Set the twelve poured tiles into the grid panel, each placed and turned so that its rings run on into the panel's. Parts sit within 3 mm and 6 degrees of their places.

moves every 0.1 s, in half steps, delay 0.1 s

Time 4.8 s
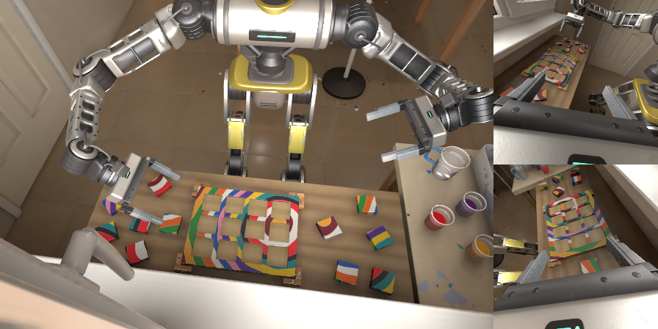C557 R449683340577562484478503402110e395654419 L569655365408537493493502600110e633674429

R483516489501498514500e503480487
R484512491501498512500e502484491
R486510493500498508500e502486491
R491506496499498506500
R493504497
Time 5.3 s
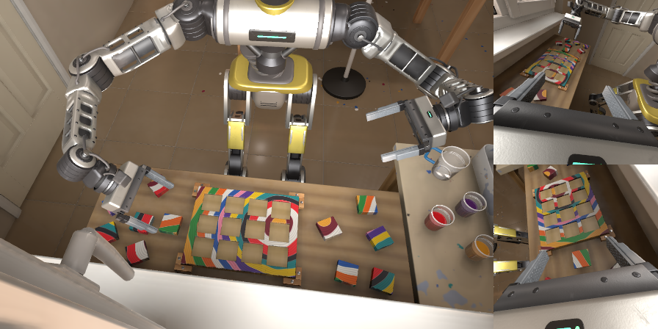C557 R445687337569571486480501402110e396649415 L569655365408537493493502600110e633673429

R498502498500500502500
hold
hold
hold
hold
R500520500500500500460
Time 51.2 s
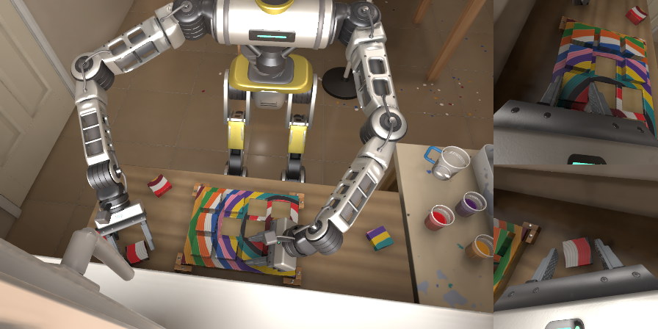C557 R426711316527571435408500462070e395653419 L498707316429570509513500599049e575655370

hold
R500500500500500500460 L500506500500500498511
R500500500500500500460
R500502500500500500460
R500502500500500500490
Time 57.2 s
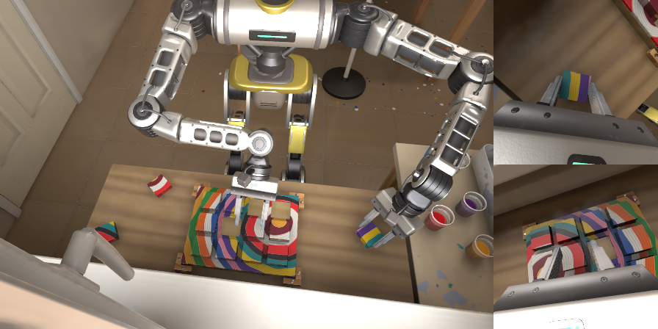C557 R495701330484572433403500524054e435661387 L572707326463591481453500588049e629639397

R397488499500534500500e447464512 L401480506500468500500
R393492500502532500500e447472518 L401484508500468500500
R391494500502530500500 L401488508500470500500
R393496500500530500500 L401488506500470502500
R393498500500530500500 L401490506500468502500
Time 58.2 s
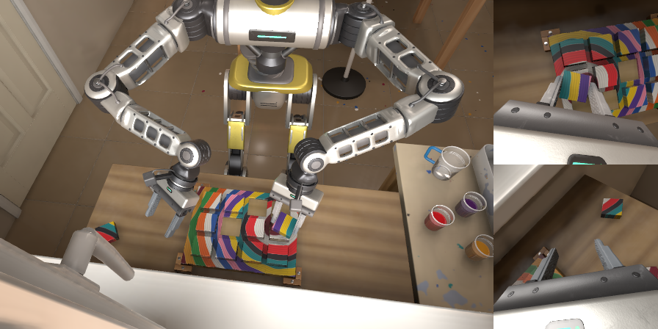C557 R437698330450573453432501573070e409652400 L517700330481591464412500548049e597632373

R396506501500528502500 L401498508498468500500
R396508501500530500500 L404500510500468502500
R400510500500530500500 L406504509500468502500
R414514501500524500500e489496513 L422510508500472500500
R435516503500518500500e494498508 L442512505500480500500
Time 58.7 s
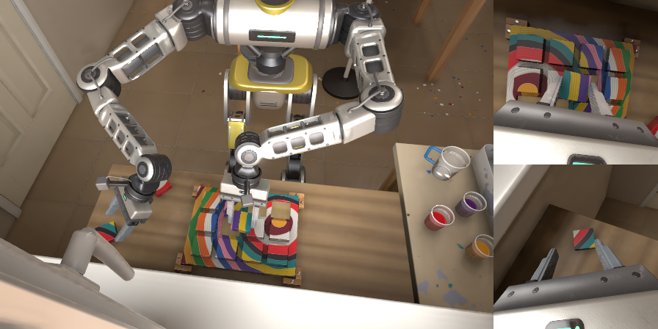C557 R409700330439573469454500589070e403651407 L490701332492591459402500519049e567634368

R466514502500510500500e498502502 L470514503500490500500
R492514500500504500500e502506500 L492514500
R502510500e502500498 L502510500
Re502500498 L500506500
hold
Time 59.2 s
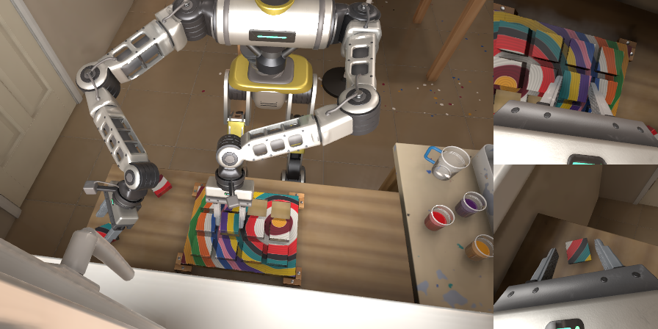C557 R402704331437573473460500592070e402651407 L485704333495591459401500513049e556637369

L500502500
hold
hold
hold
R495514497 L502506502500498500500
R491526496 L504514501
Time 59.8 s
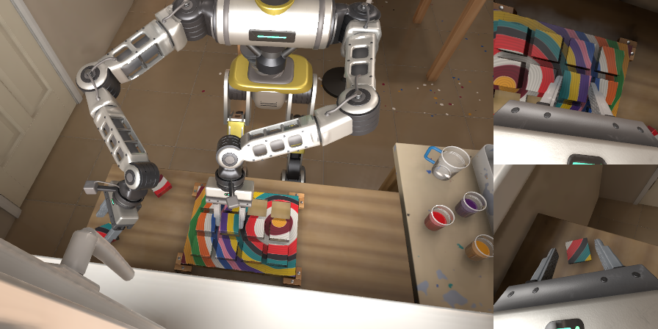C557 R402704331437573473460500592070e402652407 L485704332495591459401501513049e556637369

R491530498 L502518500
R494528499 L500516500500500502500
R498520498 L498510500
R500512500 L500506500
R500506500 L500504500
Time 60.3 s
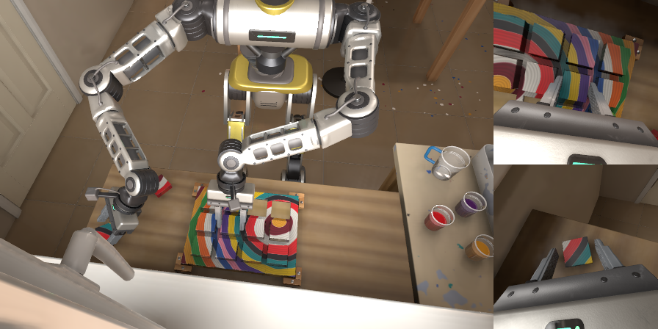C557 R401711330437573473460500592070e403654407 L485708333495591459401500512049e556639369

hold
hold
R500502500500500500460 L500504500500500500510
R500502500500500500460 L500504500500500500505
R500500500500500500460
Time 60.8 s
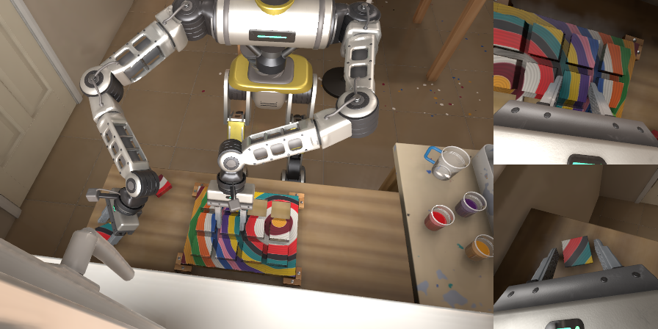C557 R401712330437573473460500592053e403655407 L485708333495591459401500512056e556639369

R500500500500500500490
R500500500500500500490
R500500500500500500490
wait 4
R515486503500498500500 L502478502498502500500
R534472506500492500500 L511454502496504499500
R562466510498482500500 L543444500490510500500
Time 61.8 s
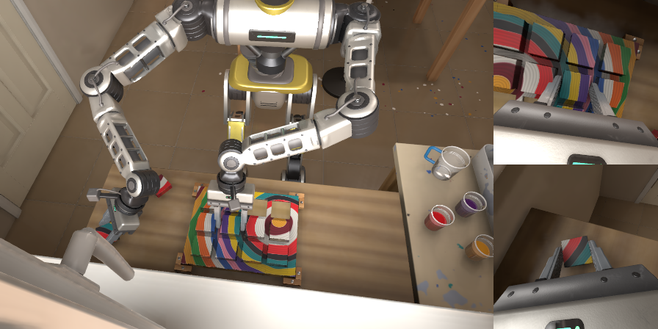C557 R402711330437573472459500591049e403654407 L485707333494591458401500512054e557639369

R587470513500474500500 L574448501484514504526e597454494
R602474514500470502500 L593456503482516504500e615454502
R604480513500470500500 L598464506482516504500
R602486516500472500500 L600470508484514504500
R602488516500472500500e519498477 L600472508486512503500
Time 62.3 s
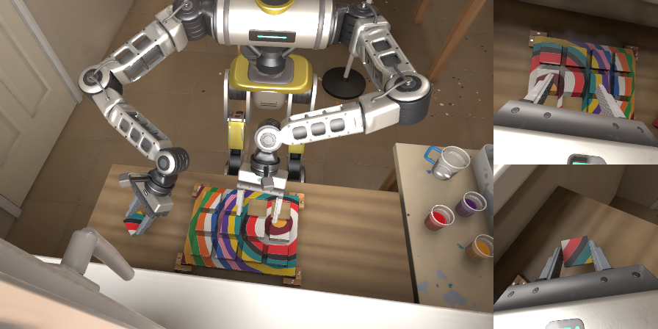C557 R425703334445572458439500579049e404653406 L505694334486584447403500525080e582628369

R604490515500470500500 L600476508488512503500
R604490515502470500500 L602478507489512505500
R604494515502470500500 L602480507489510505500e615496570
R604494517500470500500 L604484507490510502500
R604494517500470500500e543492463 L602484507490510502500
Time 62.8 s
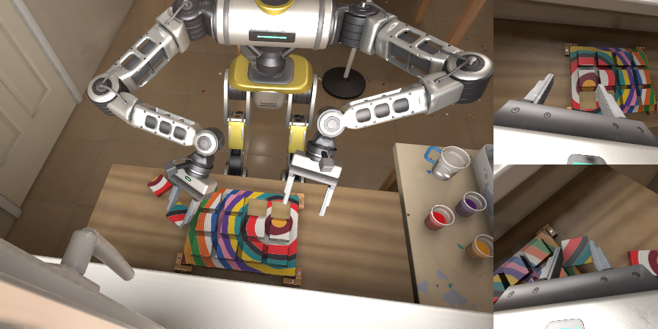C557 R454700338459573445419500559049e411654399 L533687336476576439407500536080e614626383

R604496517500470500500e546480461 L602488507493508504500
R604498517500470500500e551486462 L590492508495506503500
R604500517500470500500 L571496506495504503500
R604500517500468500500 L540498503
R603504518500468498500
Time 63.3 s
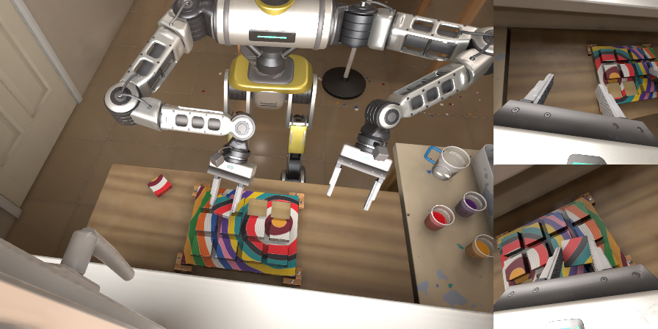C557 R483699343476572435406499534049e425652389 L558684338469571436410500543080e636631409

R585510513502472498500
R564512510500480500500
R534514506500488500500
R511514502
R500510500
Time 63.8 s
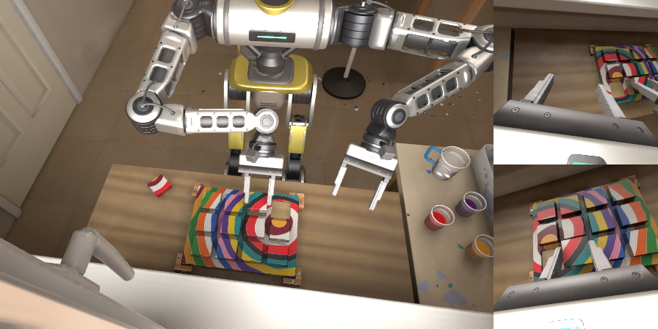C557 R503702346491572432401500512049e436655385 L560684338469570436410500543080e637631411

R498506500
hold
hold
hold
R498508498500502500500
R496518499
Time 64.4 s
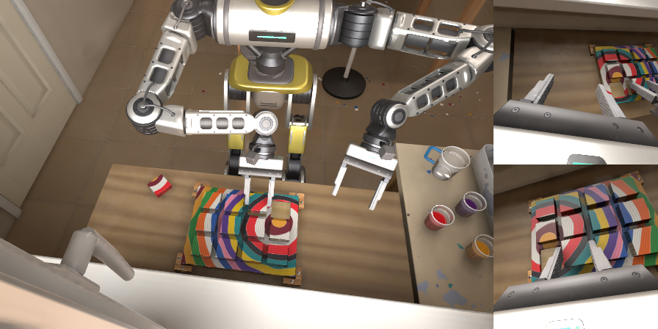C557 R503703346492573432401500512049e436656385 L560684338469570436410500543080e637631410

R498520500
R500518500
R500514500
R500510500500500500510
R500508500502500500505
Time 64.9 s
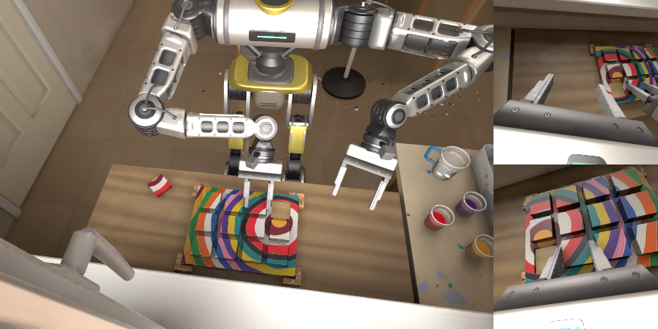C557 R502708346491573432401500513049e436658385 L560684338469570436410500543080e637631410

hold
R500502500500500500500
R500500500
R498484500500502500500
R492464502500504500500e494470493
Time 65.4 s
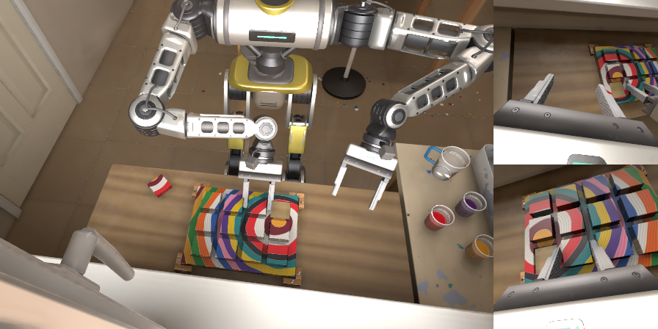C557 R502708346491573432401500513054e436658386 L560684338469570436410500543080e637631410

R463460510500516500500e482454494
R429468520502528500516e466452502
R409478525502530500500e451452511
R404486528502528500500e443456519
R402492531502526500500e437472529
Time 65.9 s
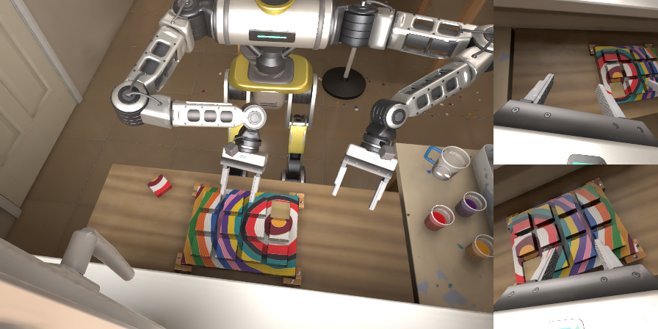C557 R486699351478573436405500532070e429648386 L560684338469570436410500543080e637631410

R402496529502526500500
R402498529500526500500
R402498531500526500500
R402500531502526502500
R404504528502524502500e440492559
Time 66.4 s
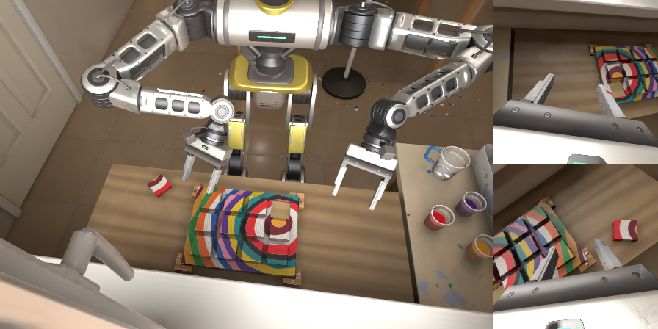C557 R459698359464574443416501554070e411644397 L560684338469570436410500543080e637631411

R404506528500524500500e445490564
R406508530500526500500e446494568 L500500500
R420514527502522500500e462498558
R441518520500516500500
R469518509500510500500
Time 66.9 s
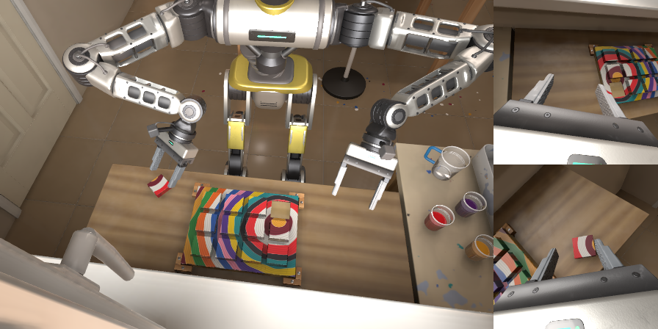C557 R435701367453575453430500571070e396642414 L560684338469570436410500543080e637631410

R490516502
R500510500
R500504500
R500502500
hold
hold
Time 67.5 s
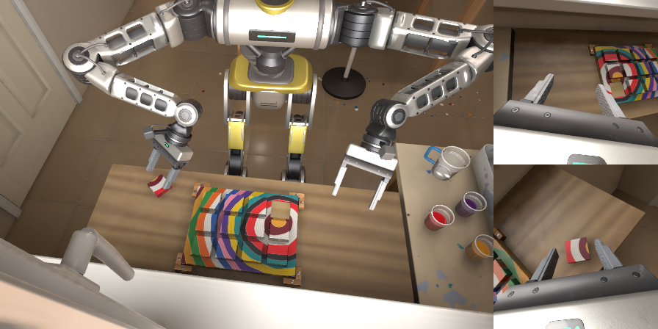C557 R432704367451575455432500573070e394644417 L560684338469570436410500543080e637631410

hold
R497512495
R493524489
R494530491
R495528495
R498520498
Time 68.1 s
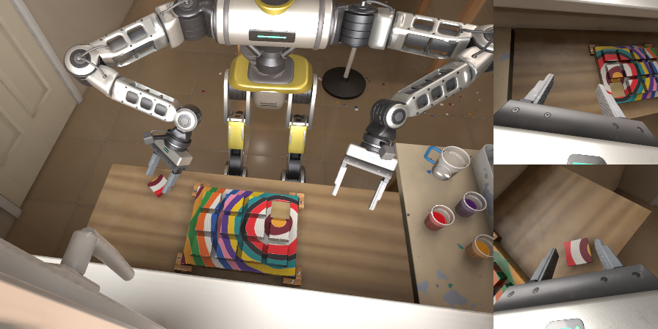C557 R431708366451575455432500573070e395645417 L560684338469570436410500543080e637631410

R500512500
R502506500
hold
R500500500
R500500500500500500460
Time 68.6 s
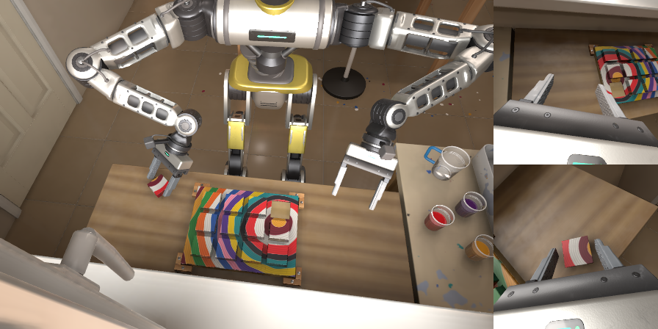C557 R431711366451575455432500573070e395647416 L560684338469570436410500543080e637631410

R500500500500500500460
R500500500500500500460
R500500500500500500490
R500500500500500500490
R500500500500500500490
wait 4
R510484498500498500500
R521470493500492500500
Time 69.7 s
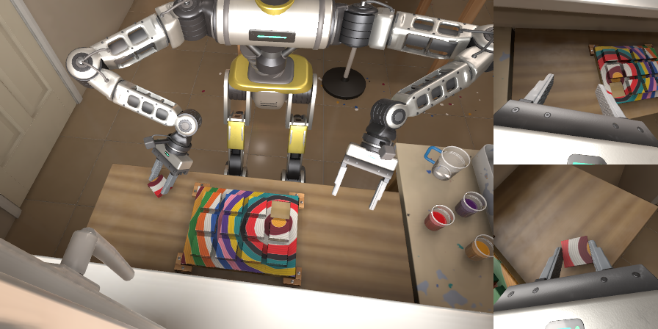C557 R431711366451575455432500573049e395647416 L560684338469570436410500543080e637631410

R532468488500480500500
R540474487500468500500
R548478485500462500500e503482493
R550482484500462500500
R552486484500462500500
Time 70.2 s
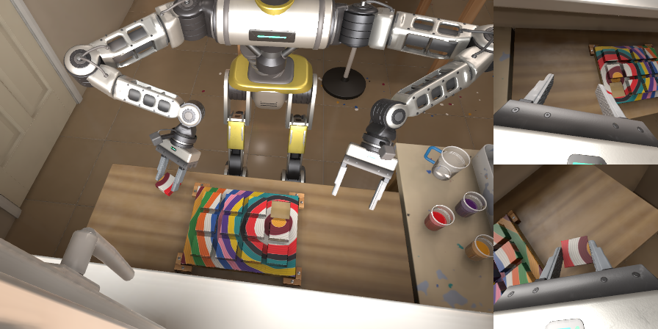C557 R440704363462575445418500557049e396643415 L560684338469570436410500543080e637631410

R552488484500462500500
R552488484500464500500
R554488484500464500500
R554490484500462500500
R554492486500462500500e504490491
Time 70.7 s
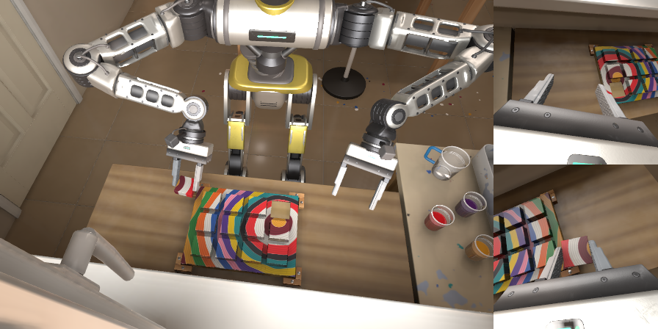C557 R455701358483575436403499524049e397641412 L560684338469570436410500543080e637631410

R554494486500462498500e504484491
R555494487500462498500
R553494488500462500500
R553496488500464500500
R555496487500464500500
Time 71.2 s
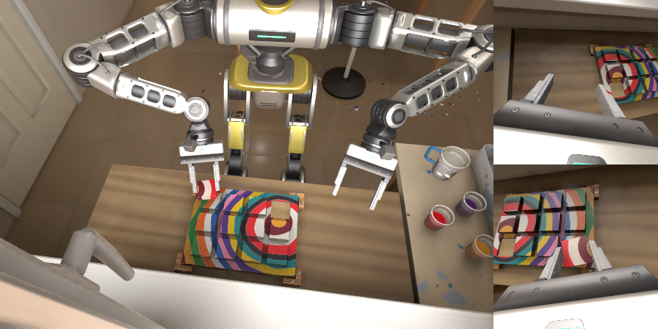C557 R470699354508575434401500488049e399639409 L560684338469570436410500543080e637631410

R555496487500462500500
R553496488500462500500e512486481
R553496490500462498500e516480482
R553498490500462498500
R551498490500464500500
